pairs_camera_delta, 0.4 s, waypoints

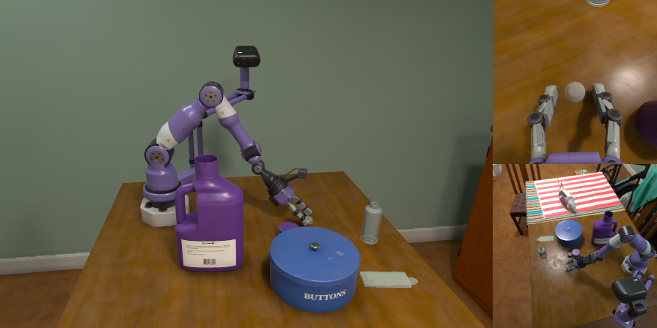R 180 158 1059, 70 71 9, -27 38 -89, 46. Camera 579, 0 -92 -39

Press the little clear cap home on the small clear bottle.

position x=+0 y=+0 z=+0 grip=-23
